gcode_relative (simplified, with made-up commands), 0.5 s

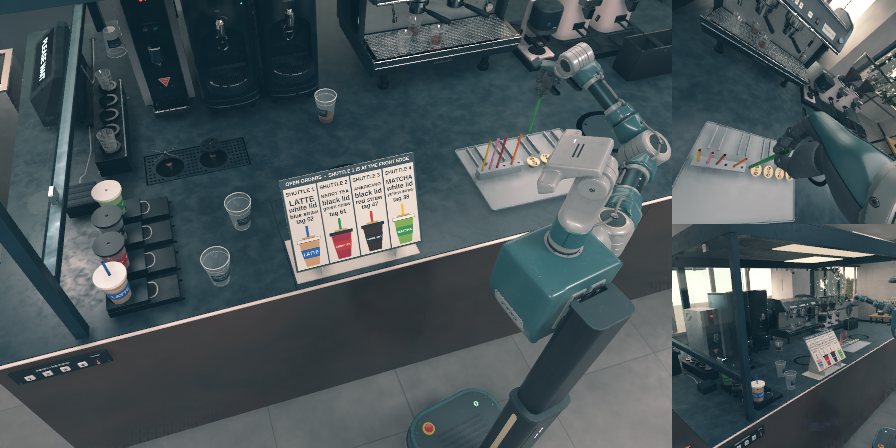R 626 -482 379, 1 0 -100, 89 -46 1, 0, tips 15 40 125, 24 53 126, 7 55 125, -10 40 63, -21 39 57. Base. Camera -368 749 1438, 58 -28 -77, -44 -90 0

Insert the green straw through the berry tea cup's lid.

G91 G1 X-18.4 Y28.6 Z0.7 A0.0 B0.1 C-1.3 S0.0
